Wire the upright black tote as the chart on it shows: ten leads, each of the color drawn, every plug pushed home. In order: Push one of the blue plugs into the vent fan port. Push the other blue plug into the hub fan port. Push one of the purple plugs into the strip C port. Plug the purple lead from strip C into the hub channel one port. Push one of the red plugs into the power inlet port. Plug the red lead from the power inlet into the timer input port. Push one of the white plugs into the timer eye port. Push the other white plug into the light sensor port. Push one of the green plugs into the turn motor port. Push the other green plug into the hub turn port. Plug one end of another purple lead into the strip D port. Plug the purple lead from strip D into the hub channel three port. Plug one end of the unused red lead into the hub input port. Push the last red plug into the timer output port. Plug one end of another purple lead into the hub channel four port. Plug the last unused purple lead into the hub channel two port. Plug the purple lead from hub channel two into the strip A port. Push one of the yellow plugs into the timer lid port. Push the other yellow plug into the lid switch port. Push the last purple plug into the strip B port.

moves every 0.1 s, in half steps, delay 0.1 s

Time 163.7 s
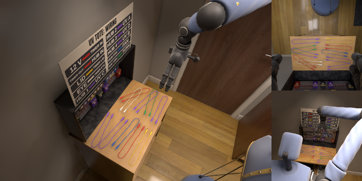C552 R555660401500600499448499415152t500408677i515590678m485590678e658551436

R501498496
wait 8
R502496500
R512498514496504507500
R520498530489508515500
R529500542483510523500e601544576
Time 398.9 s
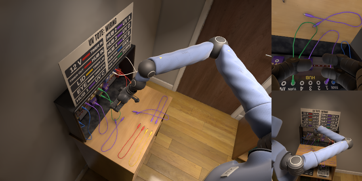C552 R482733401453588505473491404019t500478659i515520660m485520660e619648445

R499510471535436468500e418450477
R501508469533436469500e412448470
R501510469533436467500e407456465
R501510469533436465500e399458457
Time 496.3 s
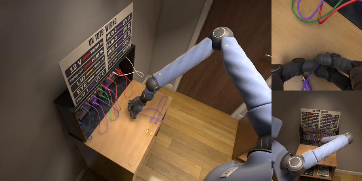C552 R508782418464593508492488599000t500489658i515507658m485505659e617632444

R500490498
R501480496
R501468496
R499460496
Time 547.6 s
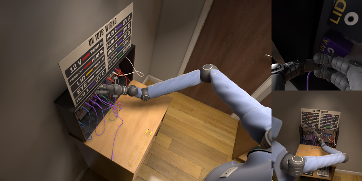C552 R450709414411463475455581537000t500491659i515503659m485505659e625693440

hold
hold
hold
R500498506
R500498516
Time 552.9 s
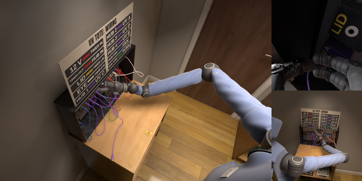C552 R450707417411463474456582537000t500490660i515501658m485503659e627692440

R503498495t500510494i500497499m500496497
R499494486
R494490477t500510493i500496498m500494497
R491490480t500510493
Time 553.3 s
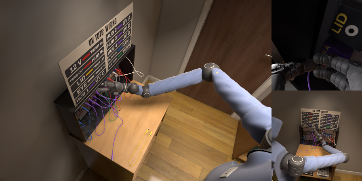C552 R451707416411463474456582537000t500491660i515502658m485504659e627692441

R492494492t500509494m500494497
R495502505t500506496i500499500m500497499
R495506514t500507495i500498499m500496498
R495508514t500508495m500495498
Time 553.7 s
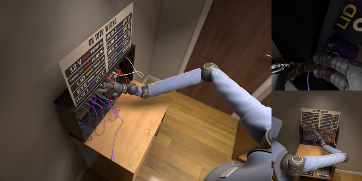C552 R449706414411463474456581537000t500491660i515502658m485504659e626692440

R498506507m500496498
Rm500496498
Rt500510494i500496498m500495497
Rt500511493
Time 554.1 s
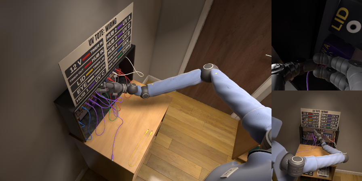C552 R449707416411463474455581537000t500490660i515502659m485504659e626693440

Rt500512492i500495497m500494496
R500502506m500493496
R504506509495504497500
R511510510488506493500t500511493m500494497
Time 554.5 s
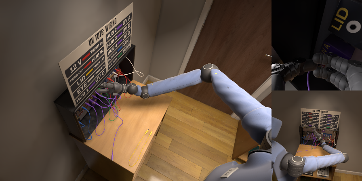C552 R449707416411463474455581537000t500490660i515501658m485503659e626693440

R513512511483508490500t500509494i500498499m500496498e523500502
R508510515481510488500t500508496i500499500m500498499
R503506512481510488500
R501506512481510490500
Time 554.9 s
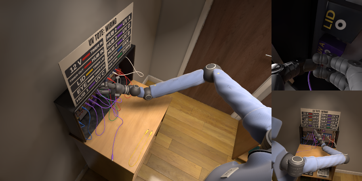C552 R452710417408466482462588529000t500490660i515501659m485503659e630693440

R500504510481512490500t500509494i500498498m500497498
R498506507481512490500
R491502506486506495500
R485498508t500511493i500497498m500495498
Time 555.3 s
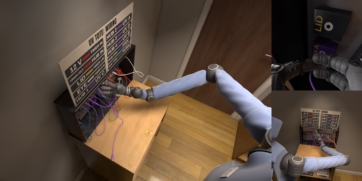C552 R453711419405471493470594518000t500490660i515501658m485504658e634694440

R483496506
R484496504m500494499
Rt500512493i500496498m500494499
hold
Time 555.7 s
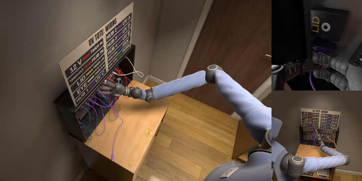C552 R452711420404471494471594516000t500489660i515501658m485504658e633695440

Rt500513492i500496497m500493498
hold
Ri500496497
R491498504t500509493i500500498m500497499
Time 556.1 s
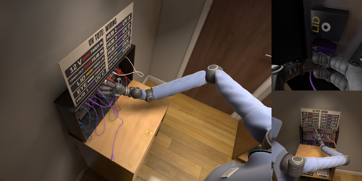C552 R452711420404471494471594516000t500489660i515500658m485504658e633695440

R493498504t500499497i500510501m500507501
R494498501t500491498i500514501m500515502
R500498500t500489500i500515502m500517504
R507496494t500490501i500512502m500517506
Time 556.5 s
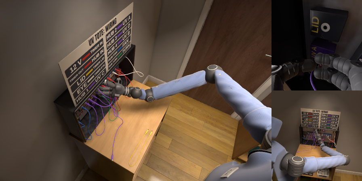C552 R451712420404471494471594516000t500487658i515508658m485506655e633695440

R516494488t500496500m500508502
R532498488t500499500m500501500
R549504490500500498500i500502500
R568508491497494495500e562482507
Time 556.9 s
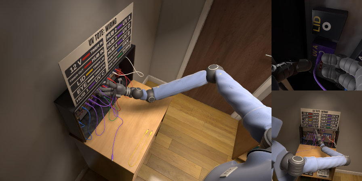C552 R455711419404472495471594516020t500478658i515519660m485522660e636695440

R584510489492484492500e579470509
R587512486485468483500e590448513
R584516481481454472500e586430514
R572514476478450462500e565418513
